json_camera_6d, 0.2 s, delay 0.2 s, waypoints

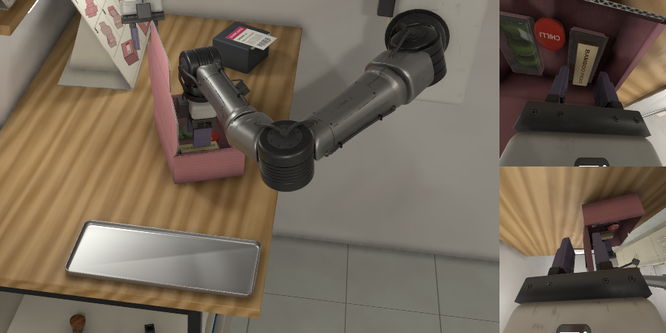R -243 -287 1929, 10 97 20, 96 -14 22, 32. L -111 -71 1806, -6 79 61, 26 60 -76, 44. Base. Camera 1123, 5 -79 -60
{"right": {"position": [-0.243, -0.287, 1.929], "rotation": [-0.245, -0.175, 0.954, 0.965, -0.143, 0.222], "gripper": 0.032}, "left": {"position": [-0.111, -0.071, 1.806], "rotation": [0.963, -0.116, 0.243, 0.263, 0.601, -0.755], "gripper": 0.044}, "base": [0.000, 0.000, 0.000]}

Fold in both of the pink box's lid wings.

{"right": {"position": [-0.244, -0.287, 1.929], "rotation": [-0.245, -0.175, 0.954, 0.965, -0.143, 0.222], "gripper": 0.032}, "left": {"position": [-0.103, -0.101, 1.739], "rotation": [0.972, 0.210, 0.106, -0.074, 0.702, -0.708], "gripper": 0.044}, "base": [0.000, 0.000, -0.001]}
